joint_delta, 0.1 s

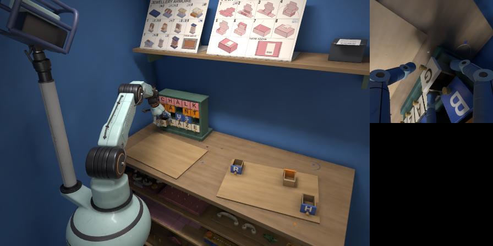R joints -27 57 54 -14 47 35, 671 306 104, 33 1 -94, 94 0 33, 76, tips 0 -41 146, 42 23 146, -42 24 146. Torso joints 307. Base. Camera -456 -703 871, 72 52 -47, 56 -83 -6

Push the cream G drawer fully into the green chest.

R500498505499498501495t500498501i496498500m505498500 B500500500
